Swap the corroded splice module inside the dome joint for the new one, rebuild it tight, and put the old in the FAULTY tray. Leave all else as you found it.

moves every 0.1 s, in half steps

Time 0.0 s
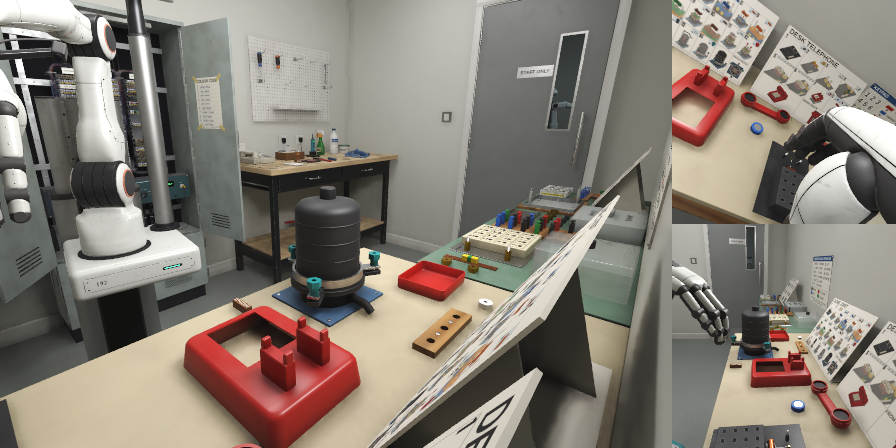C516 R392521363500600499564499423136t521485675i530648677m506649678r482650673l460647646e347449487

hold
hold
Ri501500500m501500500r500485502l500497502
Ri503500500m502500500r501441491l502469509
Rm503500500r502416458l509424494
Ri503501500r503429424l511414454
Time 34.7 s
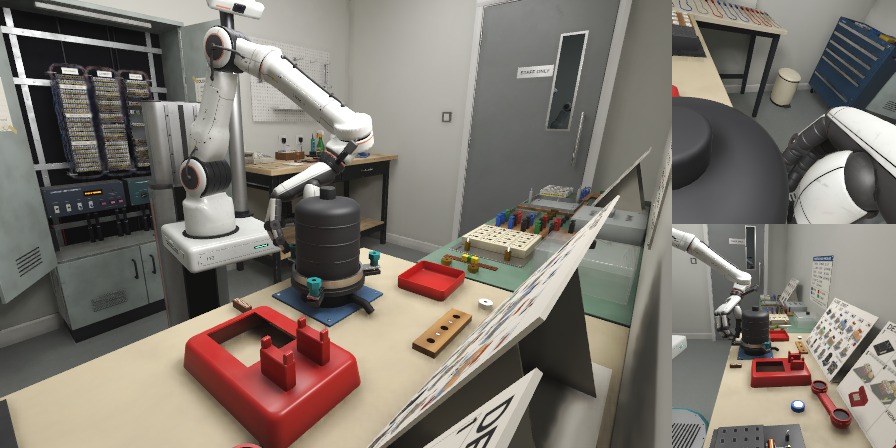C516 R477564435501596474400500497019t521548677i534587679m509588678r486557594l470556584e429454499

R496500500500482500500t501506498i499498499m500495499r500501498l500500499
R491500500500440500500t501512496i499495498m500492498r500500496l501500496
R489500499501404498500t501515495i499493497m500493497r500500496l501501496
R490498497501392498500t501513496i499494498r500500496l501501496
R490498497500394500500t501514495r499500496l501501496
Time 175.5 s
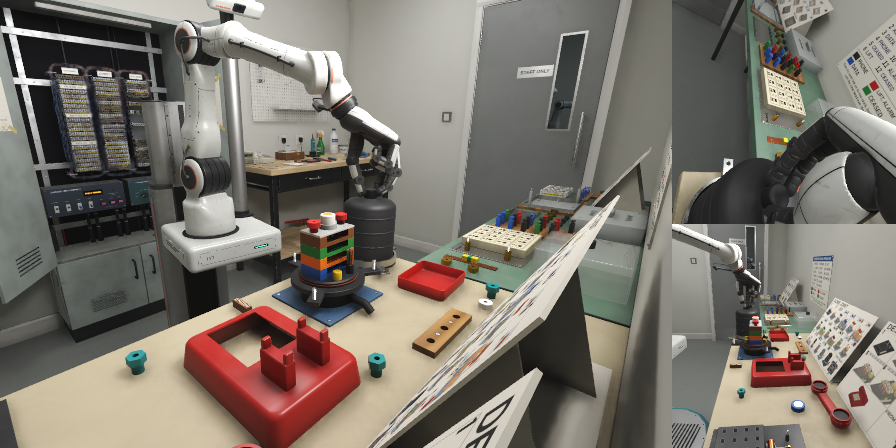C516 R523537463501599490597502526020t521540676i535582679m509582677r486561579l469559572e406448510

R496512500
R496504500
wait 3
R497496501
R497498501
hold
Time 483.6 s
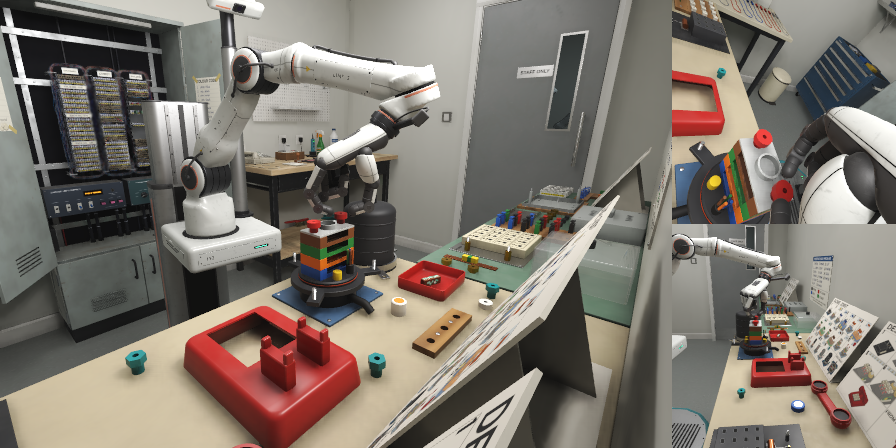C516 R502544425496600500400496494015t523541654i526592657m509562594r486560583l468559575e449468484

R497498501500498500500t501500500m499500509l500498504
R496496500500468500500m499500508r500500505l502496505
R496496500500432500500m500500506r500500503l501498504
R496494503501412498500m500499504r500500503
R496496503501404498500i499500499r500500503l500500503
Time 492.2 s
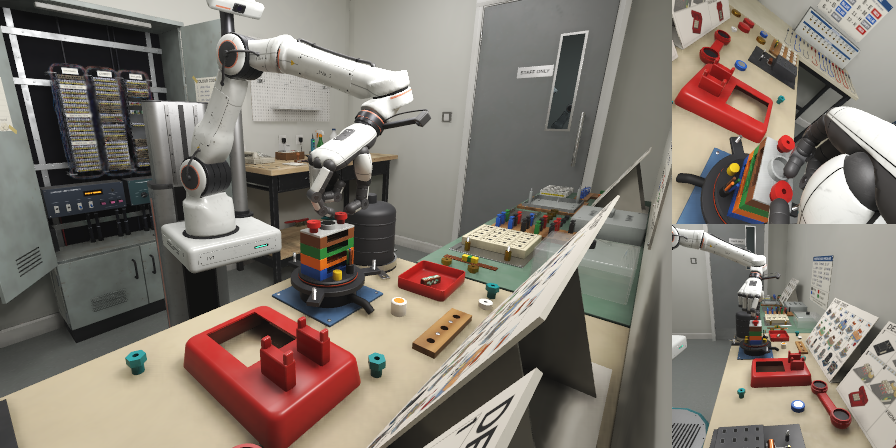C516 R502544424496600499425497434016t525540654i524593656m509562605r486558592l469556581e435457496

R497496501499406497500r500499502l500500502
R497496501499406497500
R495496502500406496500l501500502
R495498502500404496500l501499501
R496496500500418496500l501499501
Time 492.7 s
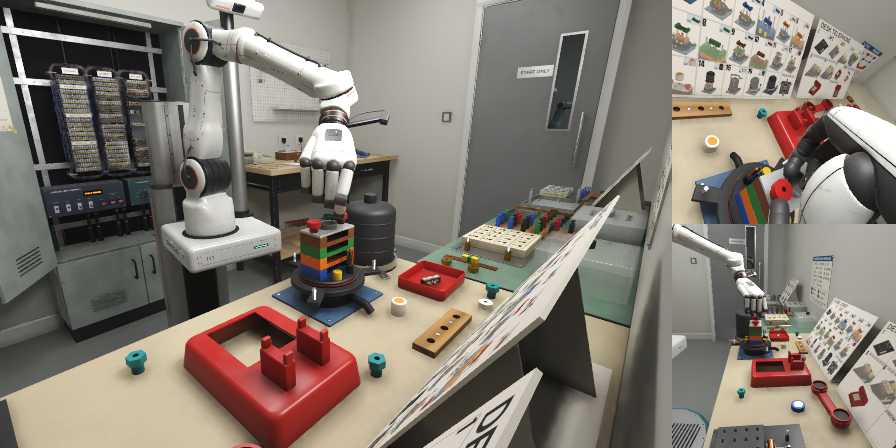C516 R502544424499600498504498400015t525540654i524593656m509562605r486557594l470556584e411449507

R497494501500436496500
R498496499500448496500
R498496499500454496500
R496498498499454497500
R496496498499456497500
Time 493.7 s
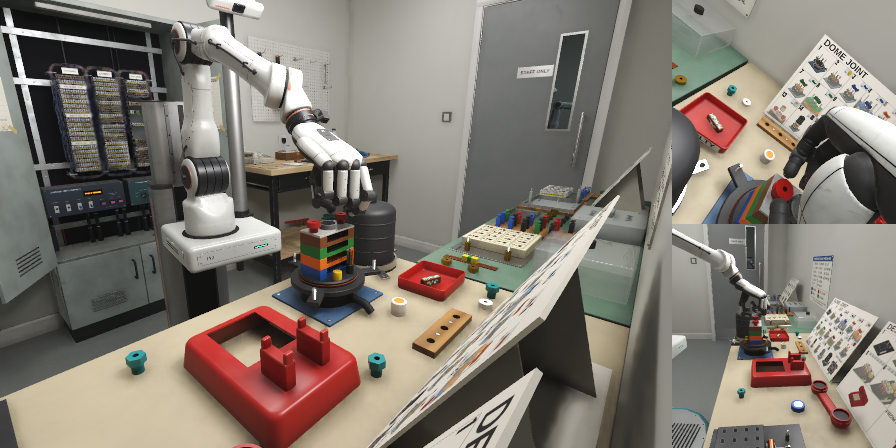C516 R502544424502600498580497440015t525541654i524593656m509562605r486557594l470555584e402448511

R498498499501462498500
R498498499501458498500
R499498497502456496500
R499498497504456497500
R498496499503456499500
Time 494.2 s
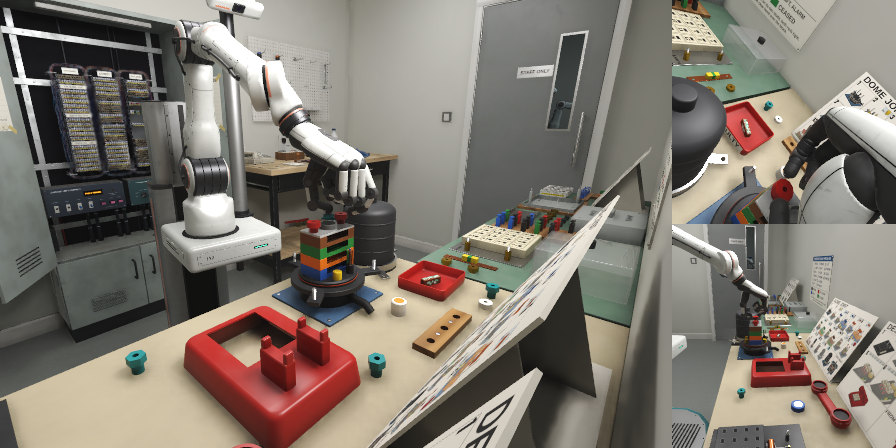C516 R502544424503600499597497475015t525541654i524593656m509562605r486557594l470555584e406449506

R498498499501448498500
R500498500501436498500
R498500499503430499500
R498500499504418500500
R498502499504408500500
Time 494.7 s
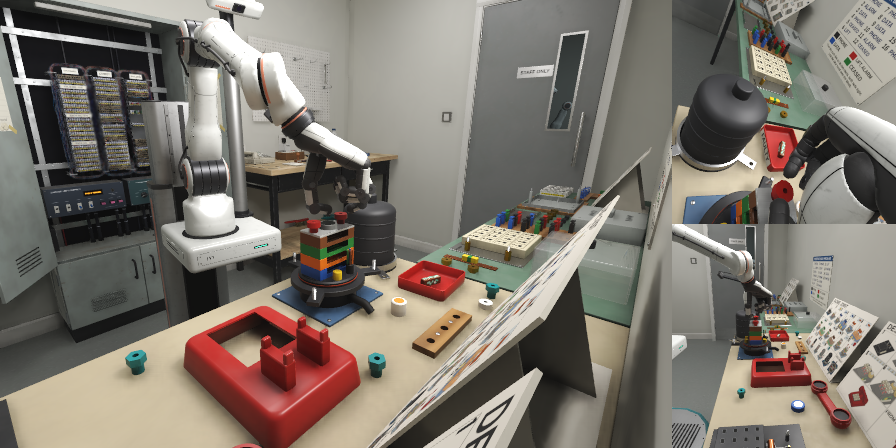C516 R502544424503600500594497535015t525541654i524593656m509562605r486557594l470555584e415452490

R501504498504418500500t500504500i501496500
R500504500504456502500t500505500i501495500
R497502501
Ri500495500
R497498501502502501500i500499500
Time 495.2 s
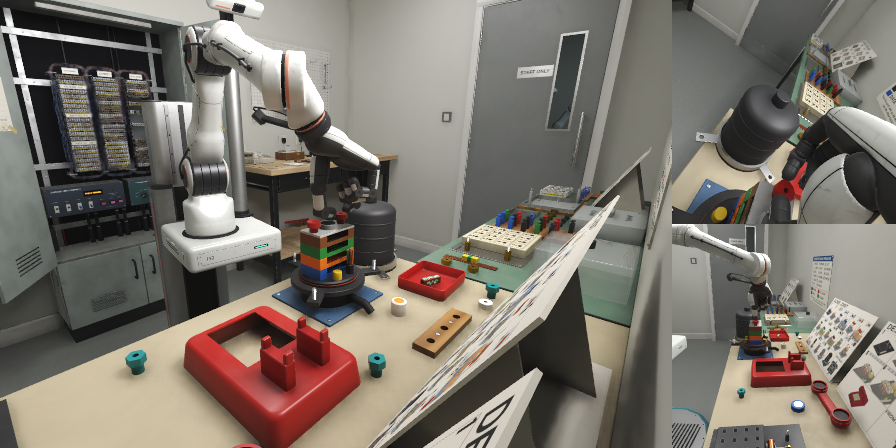C516 R502545424503600502574497567008t525545654i525588657m509562605r486557594l470555584e423458480

Rt500502500
R497500501500518500500t500500499i500497499
R497500501500554500500t500501499i500495498m500500498r500501498l500500498
R496498503498584499500t500502499m500500497r500501497
R495498502497588501500m500500497r500501497l500501497
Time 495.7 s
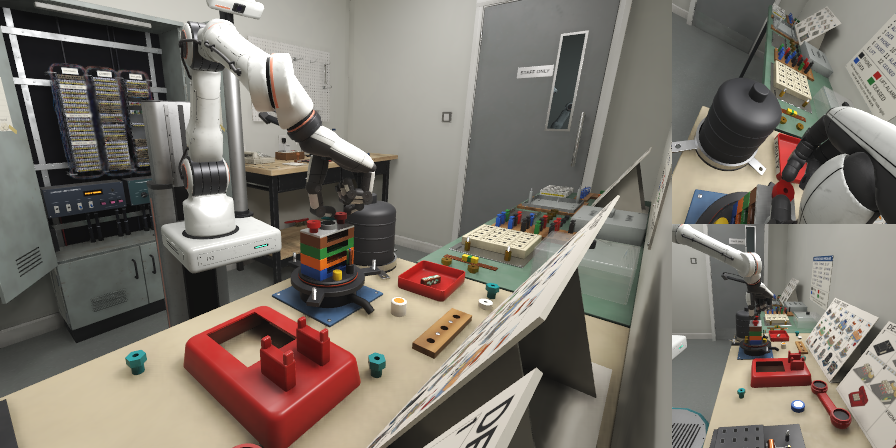C516 R502545424502600502593497537008t524545654i525587656m509562603r486557592l470555583e417453488

R496498500497580501500t501503499i501495498m500500497r500500497
R496500500496572498500t501503499i501494498r500500497l501501498
R496498500496562498500t500504499i501493498m500500497l501500498
R496500500496550500500t500505498i501493497r500501498
R496500500497544501500i501492496m500500498r500501498l500500498
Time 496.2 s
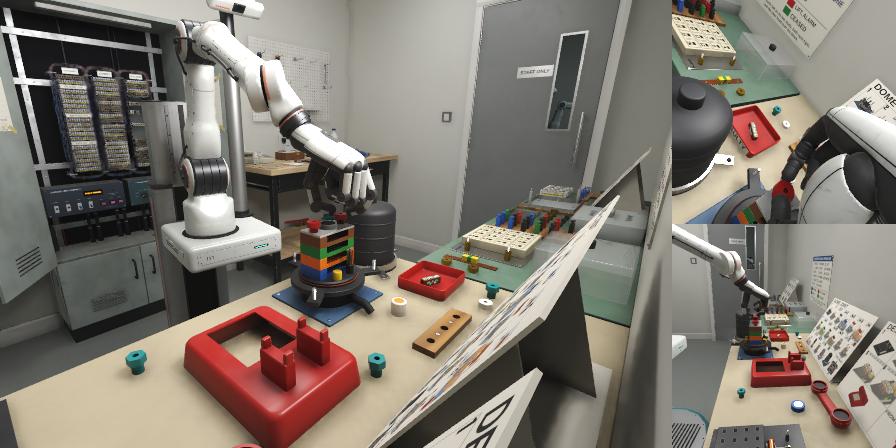C516 R502545424503600501597497475008t525545654i525587657m509562599r486558588l470556580e407449505

R495500502497544501500t500506498
R495500502497542501500i501491496m500500498
R495500502497540501500t500507498i502490496r500500499
R496500500497538501500r500500498l501501499
R496500500497536501500t500508497i502489495m500501499
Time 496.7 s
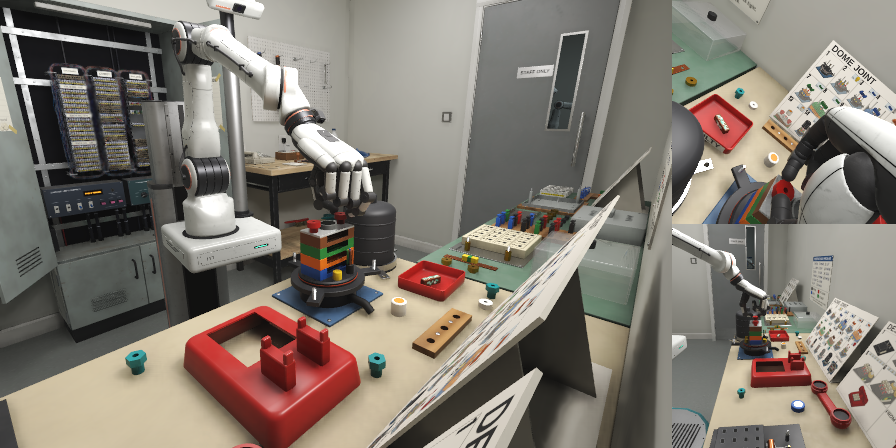C516 R502544424502600499582497442007t525546654i525588657m509562597r486558587l469557578e402448511

R495502502498536499500
R495502502500536500500t500509496i502488494m500500498r499501499l500500499
R495502502499536502500
R495502502499540502500t500510496i502486494r499501498l500500499
R495502502499544502500
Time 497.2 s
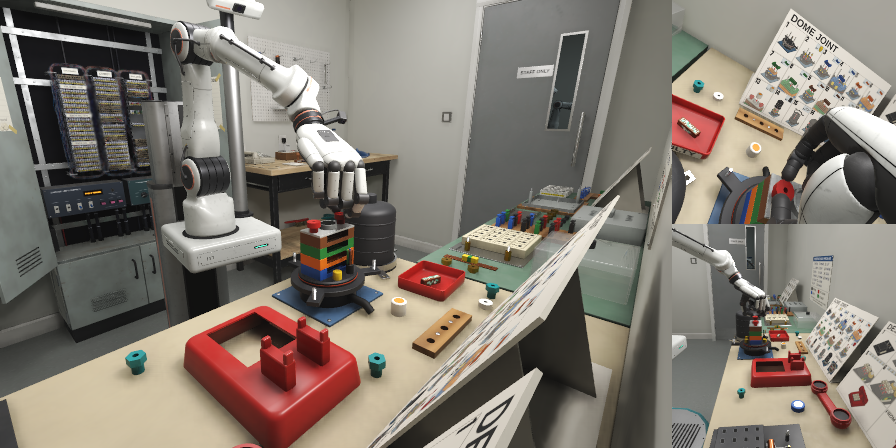C516 R502544424502600498554497416007t525546654i525588657m509562595r486559584l469557577e402448512

R495502502499548502500t501511496i503485493m500501499l501501499
R494502499499548502500
R494502499499552502500t500512495i503484492m500501498r500501499l501500499
R495502502499568502500t500513494r500501498
R495502502498584504500
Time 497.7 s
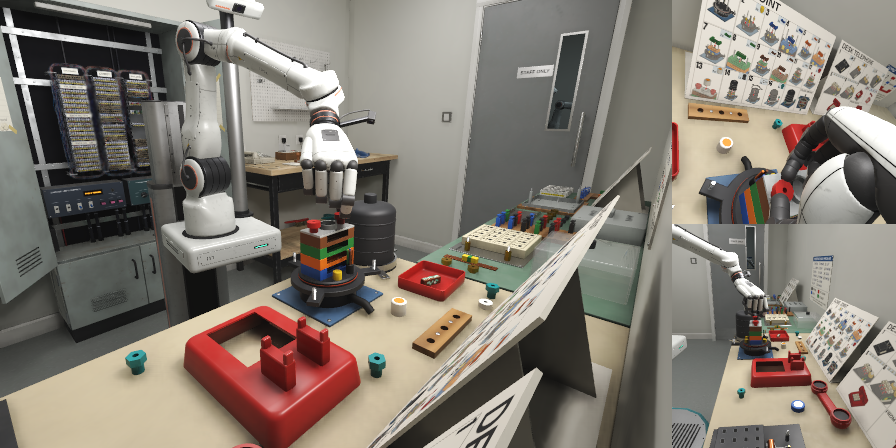C516 R502544424501600497507497400008t526546654i525587657m509563593r486560583l469558575e409449508

R496502500500592504500t500514494i503483491m500500499l500501499
R496502500501594503500
R496500500501596503500t500516493i503482490m500500498r500501498l500501499
R497500501501596503500
R497500501501598503500t500518492i503482490l501500499
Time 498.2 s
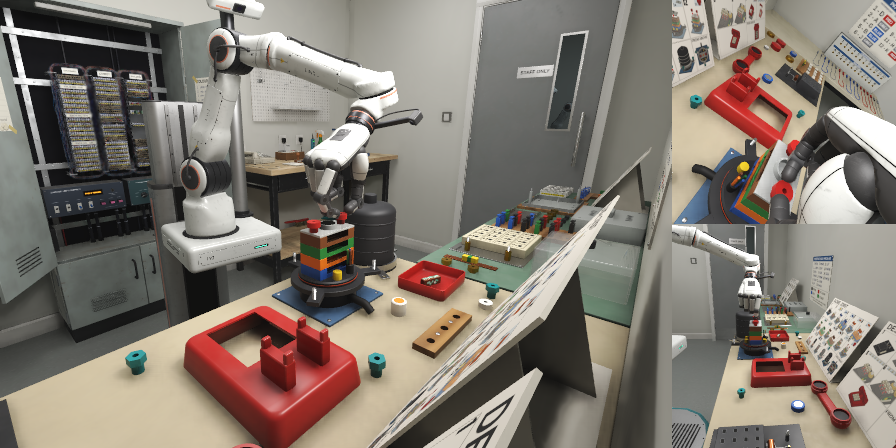C516 R502545424499600498433497425008t526545654i525586657m509563591r486561581l469559574e434456497

R497500501501596503500
R497500501501594503500
R497502501501572503500i504481489m500501499r500501499l500500499
R497502501502534501500
R497500501t501509496i502490495r500500499
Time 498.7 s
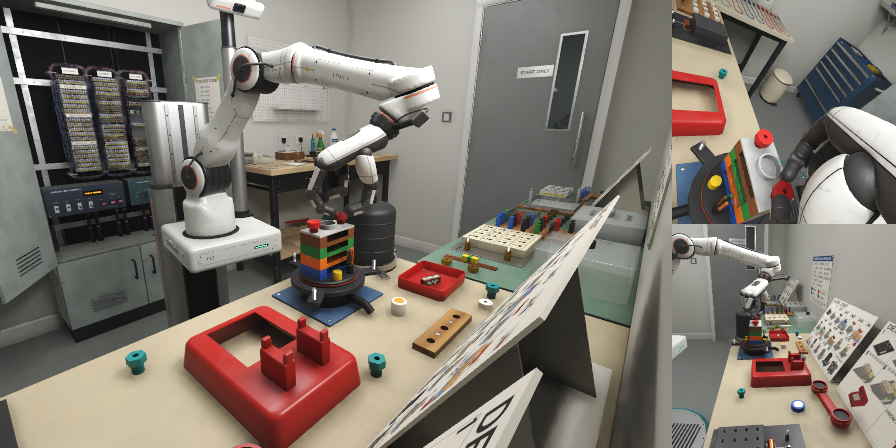C516 R502545424496600500400496493009t525545654i525587657m509564590r486561580l469559573e449468484

R497498501500500500500t501500500i499500500m500499501r500499501l500500501
Rt500499500i499501500
Rt501498500i500502500
Rt500497500i500503500l501500500
Rt500496500i500503500
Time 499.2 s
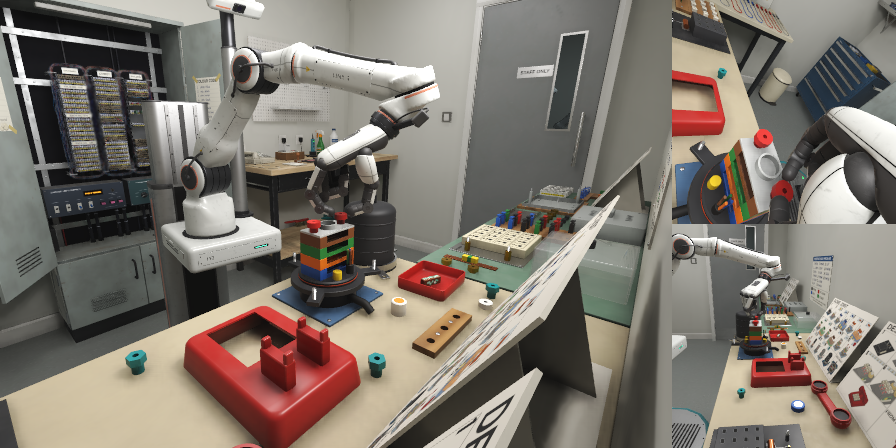C516 R502545425496600500400496493012t525543654i525589657m509563591r486560581l469559573e449468484

Ri499505499m500499505r500498503l501498503
Rt499498500i499503499m500500508r500496505l501498504
Rm500500509r500498509l501496505
R497498501500480500500m499500508r500499507l501499506
R496496500500442500500m499499507r500500506l501499505
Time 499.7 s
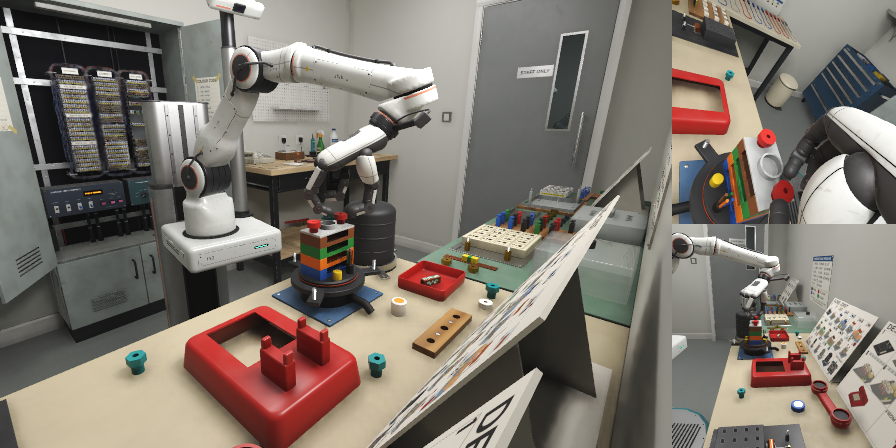C516 R502545424496600500402496482016t524540654i524593656m509562602r486557590l470555580e448467485

R495494502501414498500l500501504
R495494504501402498500r500500503l500500503
R496496503499402497500
R497496501499402497500
R497496501499402497500
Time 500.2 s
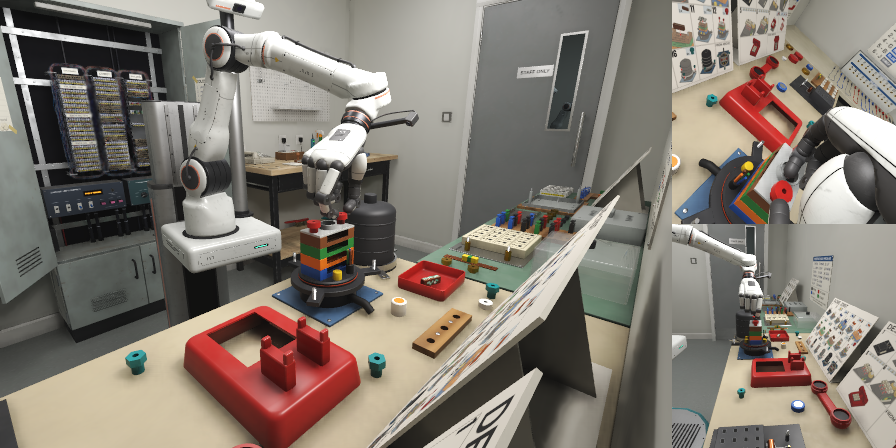C516 R502545424497600498453497412016t524540654i524593656m509561605r486557594l469556584e428454499

R496496503499404497500
R495496502500406496500
R496496500500410496500
R496496500500426496500
R497496501499444497500
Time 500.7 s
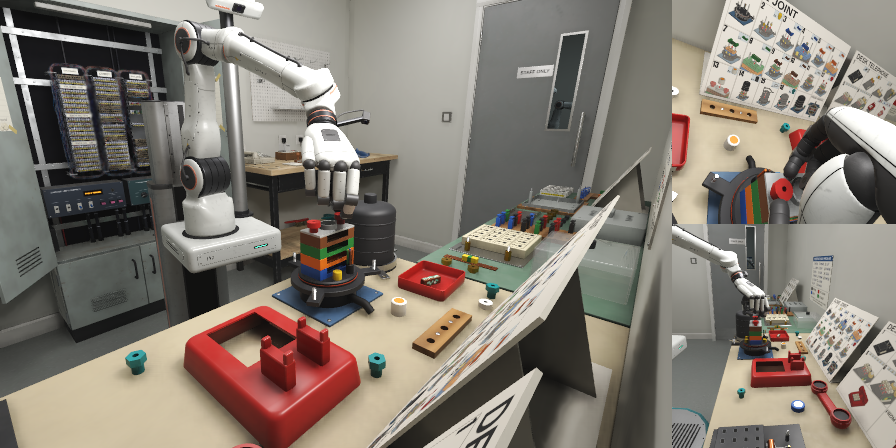C516 R502544424499600498530498405015t524540654i524593656m509561605r486557594l469556584e406448509

R497496501499452497500
R497498501500454496500
R496496498500456496500
R496496498499460497500
R496496498501462498500
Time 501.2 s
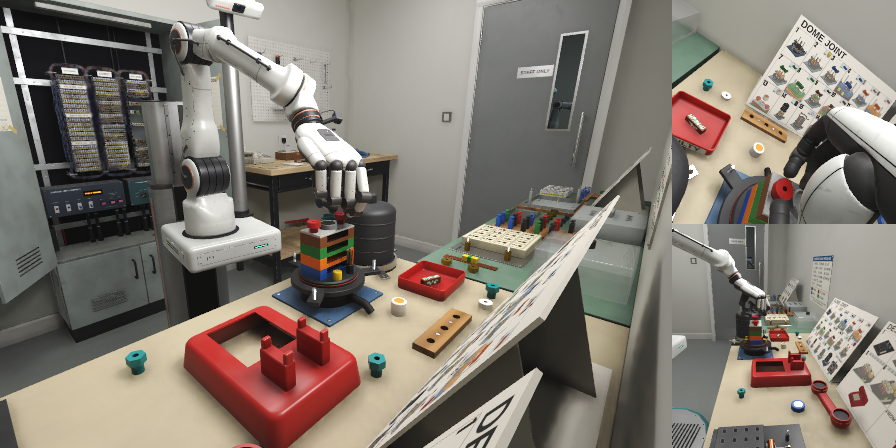C516 R502544425501600497563497423015t524540654i524593656m509561605r486557594l469556584e401448512

R498498499502464496500
R499498497502464496500
R498498499501464498500
R498496499501462498500
R498498499501460498500
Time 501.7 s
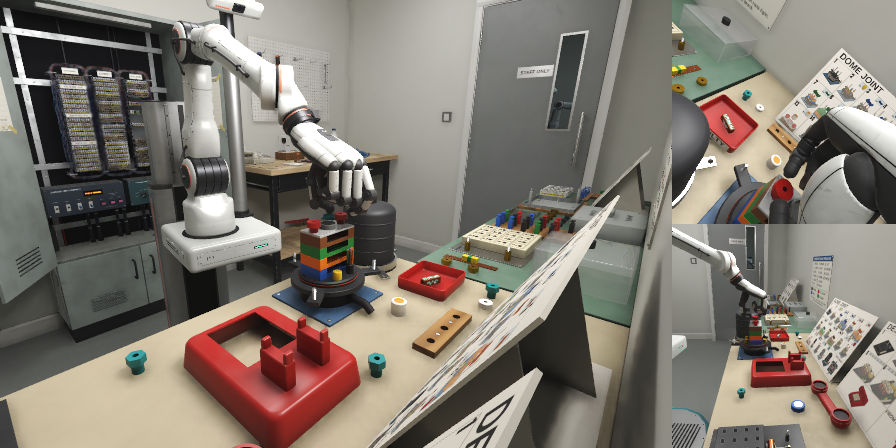C516 R502544424502600498588497452015t524540654i524593656m509561605r486557594l469556584e403448510

R498498499501456498500
R498498499501454498500
R498498499504454497500
R500498500504454497500
R500498500503442499500
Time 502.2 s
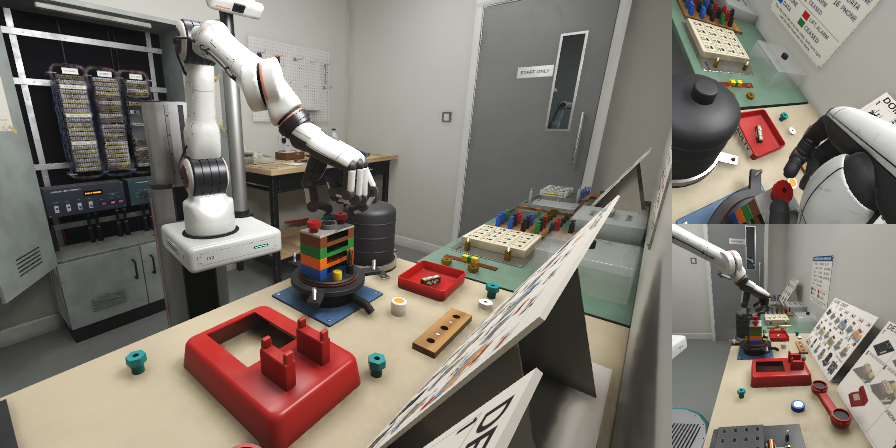C516 R502544424503600499600497495015t524540654i524593656m509561605r486557594l469556584e408449502

R498500499503430499500
R498500499503420499500
R498502499504412500500
R498502499504408502500t500502500i500498500
R498504499504436502500t500505500i501495500
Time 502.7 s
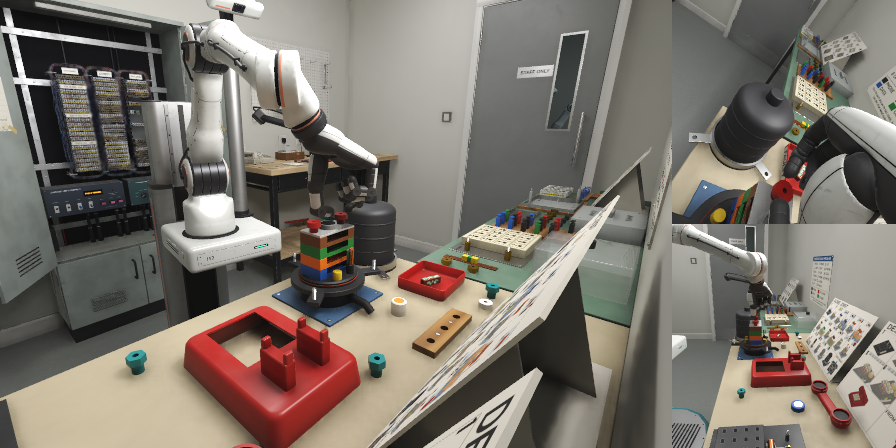C516 R502544424504600501579497562015t524541654i524593657m509561605r486557594l469556584e421456482

hold
R496500503i501495500
R497500501t500502500i500495500
Ri500495500
R498500499500504500500t500502500i499500500
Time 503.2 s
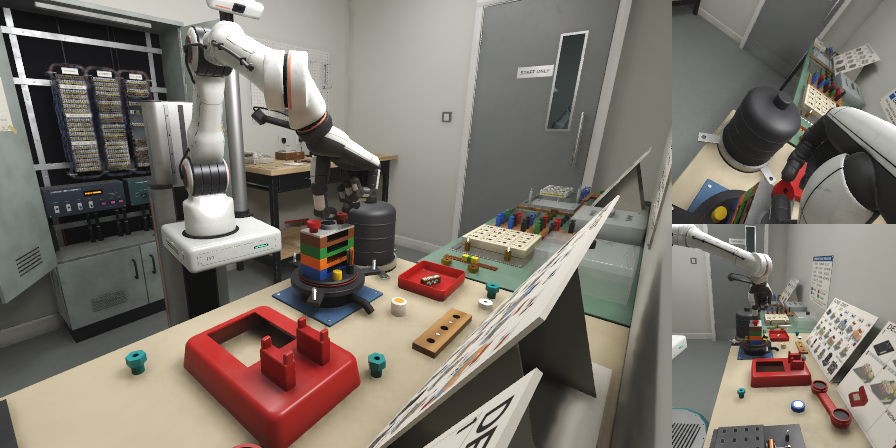C516 R502545424502600503572496569007t525545655i525587657m509561605r486557594l469556584e424458479

R497500501500534500500t500502499i501496498r500500499
R497502501499574502500m500500498r500500498l501500498
R496500503499590502500t500502499i501494498m500500497r500500497
R495500502498586499500l501500498
R495500502496580498500t501504499m500500498r500501498l500501498
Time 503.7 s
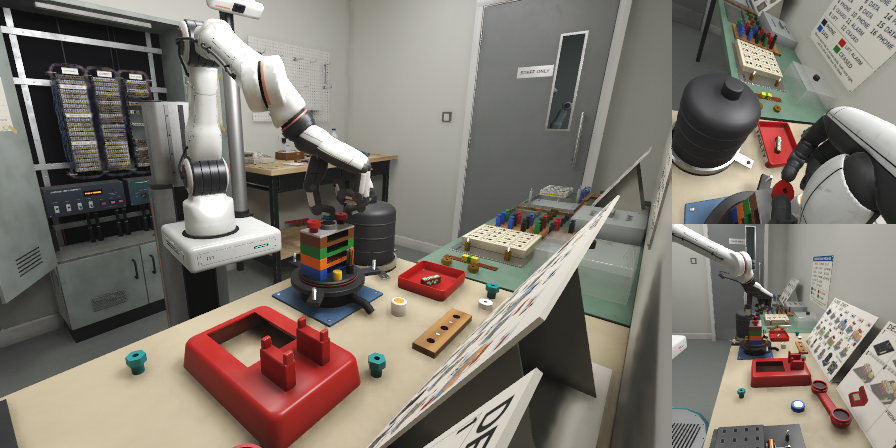C516 R502545424503600502599497510007t524545654i525587657m509561602r486557591l470556582e414451493

R495500502496570500500i501494498m500500498r500501498
R495500502496558500500t501505498i501493497r499501498
R495502502496546500500t501505498i501492497m500500498r499500498l500500499
R495502502497544501500t501506498
R495502502497544501500i501491496m500500498r500500498l501500499
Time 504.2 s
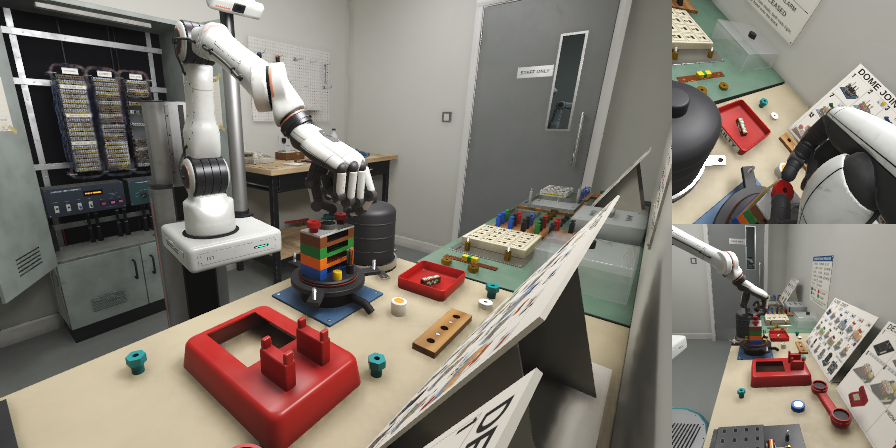C516 R502545424503600500592498460007t525546654i525587657m509562599r486558588l469557580e405449507

R495502502498544499500t500507498i501490496l501500499
R495502502498540499500t500507497
R495502502499536502500t500508497i502489495m500501499r500501499l500500499
R495502502499536502500i502488495r500501499
R495502502499536502500
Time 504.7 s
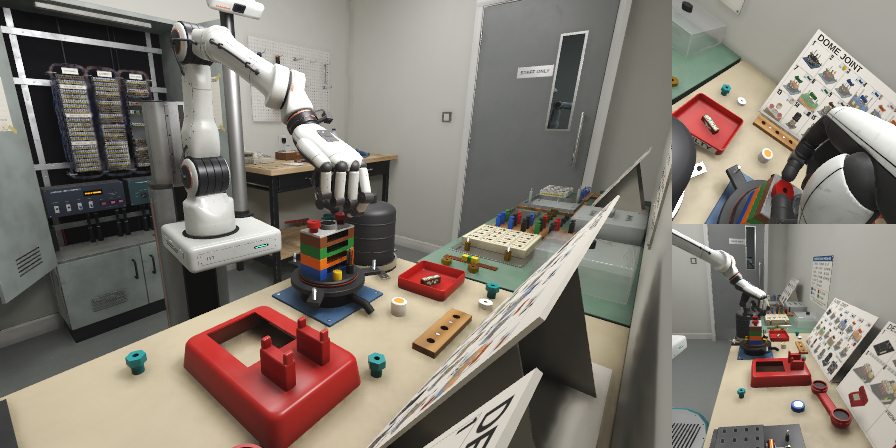C516 R502544424503600499572497430007t525546654i525587657m509562597r486558587l469557579e402448512

R495502502499536502500t500510496i502487494m500500499r500501499l501500499
R495502502499538502500
R495502502499542502500t500511495i503486493m500500499r500500498
R495502502499544502500
R495502502499546502500t500512495i503485493m500500499l500501499
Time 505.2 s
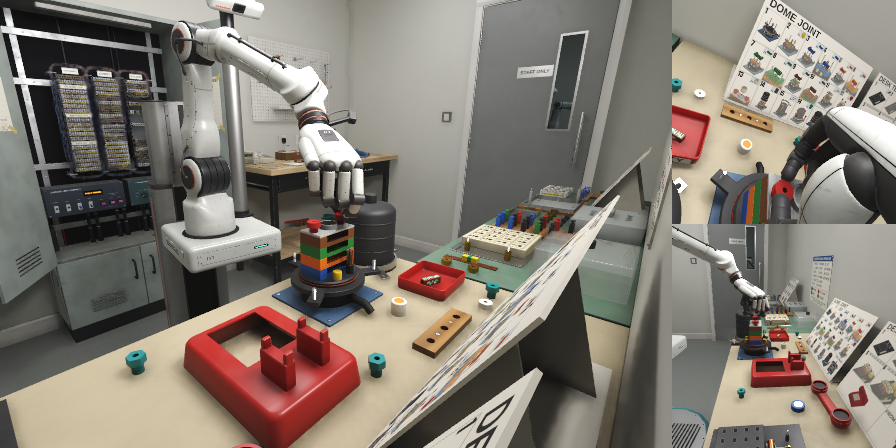C516 R502544424502600498540497409007t525546654i526587657m509562596r486558585l470557578e403448511

R495502502499546502500
R495502502499556502500t500513495i502484492m500500498r500501499l500501499
R496502500499574502500
R496502500499588502500t501514494i503482491r499501499
R496502500498596504500
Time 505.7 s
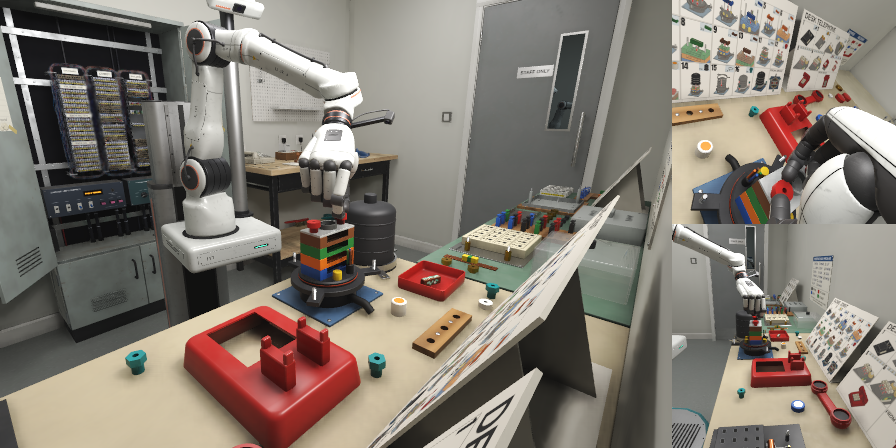C516 R502544424500600497476497403007t525546655i525587657m509562594r486559584l469558576e415450505

R496502500500596504500t501516493m500500499r500500499l501500499
R497502501501596503500t500517492i503482490
R497502501501596503500
R497502501501598503500t501518492i504481489m500501499r499501498l500500499
R497502501501596503500
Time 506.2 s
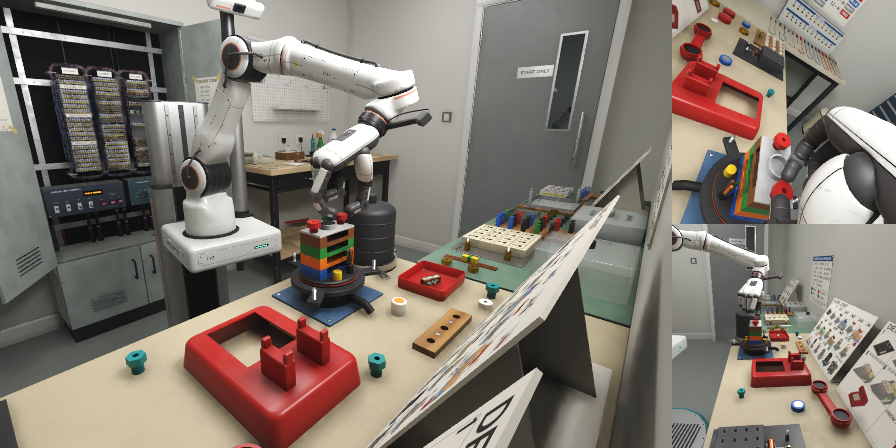C516 R502545425497600498408497460008t525546655i526586657m509563593r486560583l469558575e440460492

R497502501501590503500t501519491i504480488m500501499
R498502499502558501500
Rt501516493i503483491m500500499l500500499
R497500501500504500500t501506498i502493497l501500500
R497498501t500499500i501500500m500500501l500500501
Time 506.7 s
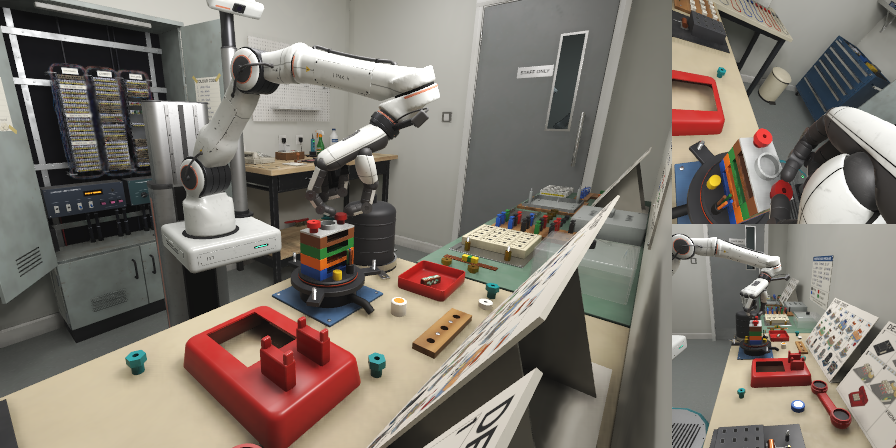C516 R502545425496600500400496494008t525546655i526587658m509563592r485560582l469558575e449468484

Rt500498500i500501500m500500501l500500501
Rt500497500i500502500
Rt500497500i500503500
Rt500496500i500506500m500500501r500499501l501500501
Rt500498500i499505499m500499506r500498506l502498504
Ri499502499m500499508r500498506l501498505
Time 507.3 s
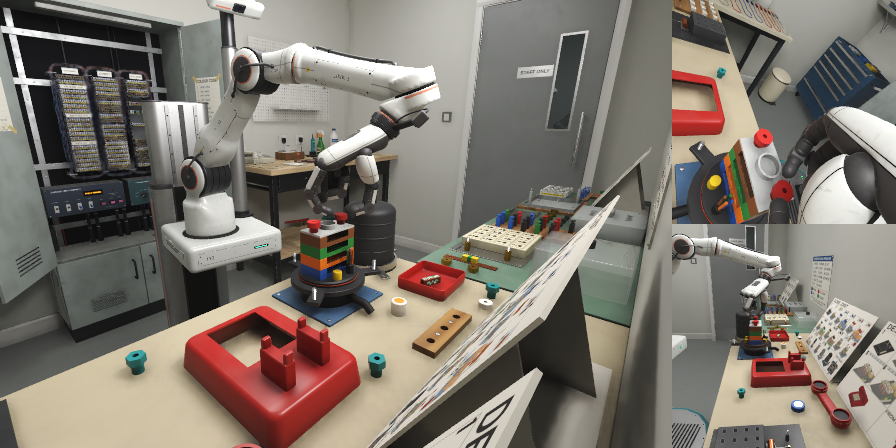C516 R502545425496600500400496494015t525541655i525593657m509563596r485558586l469557578e449468484

R496498500500496500500i499500499m500500508r500500505l500500504
R496496500500464500500t499500500m500499506r500501504l500501504
R496496500501426498500m500499504r500500503l501500502
R496494503501406498500m500500502r500500503l501500502
R496494503499402497500m500500502r500499502l501499502
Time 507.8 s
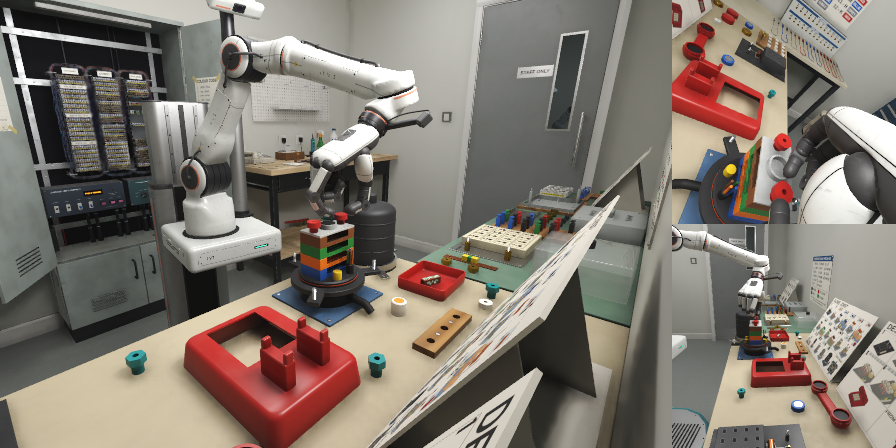C516 R502545424496600499419497442015t524541655i525593656m509562604r486558591l469557583e440460492

R496496503499404497500r500499502
R496496503499406497500
R497496501499406497500r500499501
R496496503499404497500l501500501
R496496503500410496500r500500501
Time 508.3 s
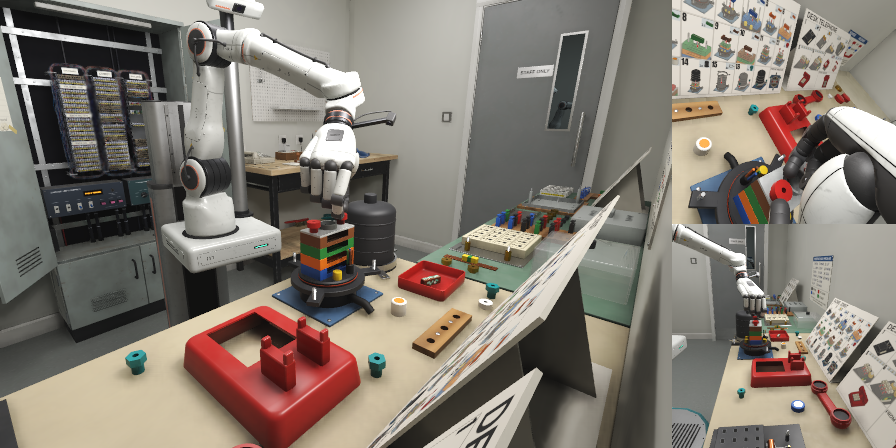C516 R502545424498600498494498400015t524541655i525593656m509561605r486557593l470556584e416450505

R496496503500418496500
R496496500500428496500
R496498498500440496500
R496498498500454496500
R498498499499460497500
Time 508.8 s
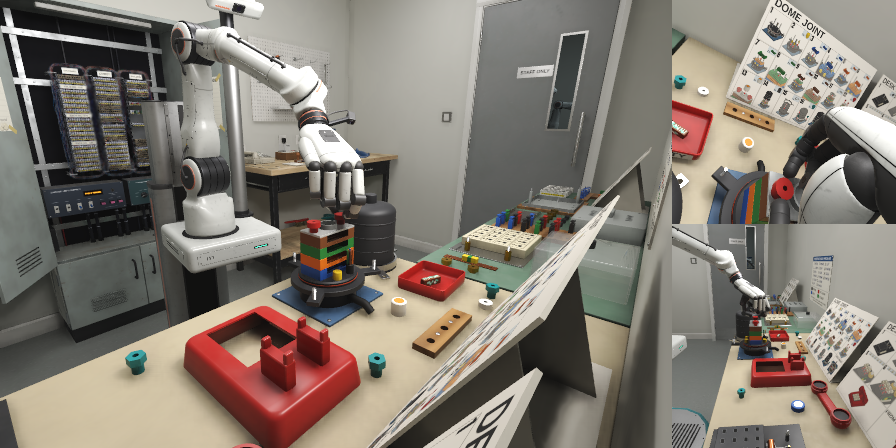C516 R502545425500600498550498413015t524541655i525593656m509561606r486557594l470556585e403448511

R498498499499460497500
R498498499499462497500t500501500i499499500
R496498498500476496500t500505500i500495500
hold
R498500499i500495500
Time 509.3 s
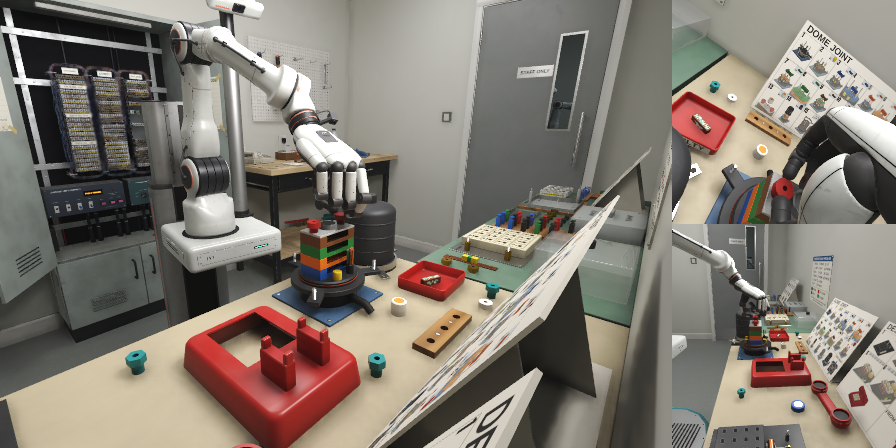C516 R502545424502600498568497426009t524545655i525590657m509561605r486557594l470556585e401448512

R500500500500502500500t500502500i500500499
Ri500501500
R497498501500502500500t501499499i501497499
R497498501500514500500t502510495i503486494m500500497r500500497l500500497
R499500502500530500500t503520490i504477488m500499495r500500496l501500496
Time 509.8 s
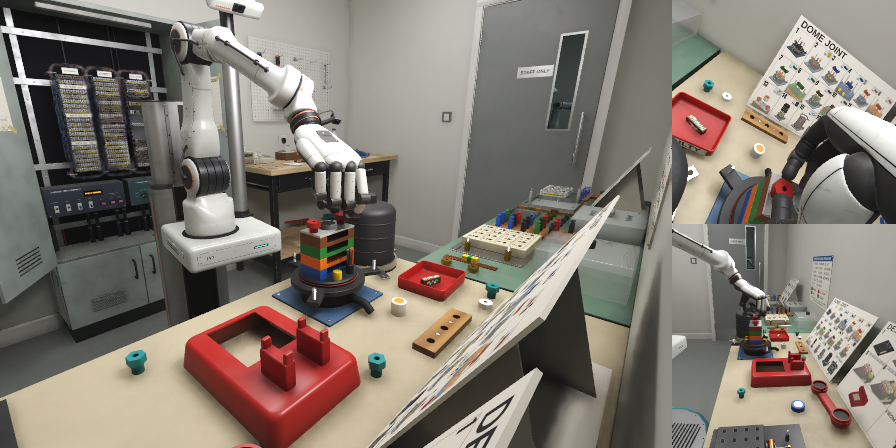C516 R502545424502600498561497421007t524547653i526588656m509561604r486557592l470556583e402448512

R498500504500538500500t502522490i504476487r500500496
R496500503499540502500t503523489i505475487m500500495r500500496l501501496
R497500501499544502500t503524489i505474486m500500495r500500496
R497502501499556502500t503524488i505474485r500501496l501501497
R497502501499570502500t504525487i506474484m500500496r500501496l500501497
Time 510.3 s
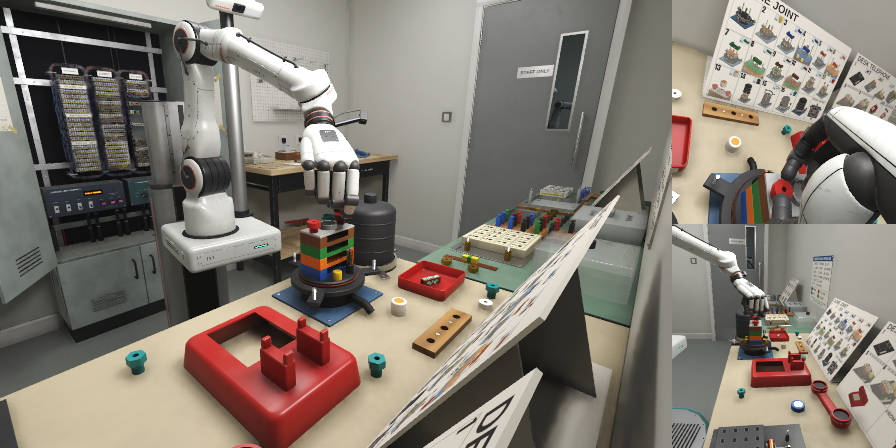C516 R502545424501600497520497402006t524547654i526588657m509561596r486558586l470557578e405448510

R497502501499582502500i505473484m500500496r500501496l500501497
R498502499498592504500
R498502499500594504500m500501496r500501496l500501497
R498502499501594503500
R497502501501570503500
